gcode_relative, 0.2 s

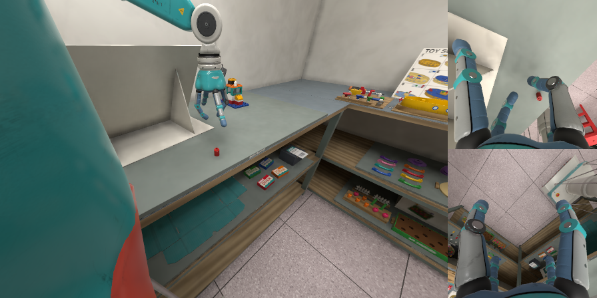R 456 -360 299, 0 0 -100, 1 100 0, 126, tips 0 -73 123, 72 0 123, 0 72 123, -72 0 123. L 379 439 99, 1 0 -100, 96 -27 1, 26, tips 0 20 123, 92 0 112, 0 -20 123, -92 0 112. Base. Head 52 34. Camera 132 69 274, 51 65 -57, 78 -62 0

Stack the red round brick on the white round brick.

T2 G91 G1 X-17.1 Y-30.4 Z-12.7 A0.0 B0.1 C0.5 S26.6
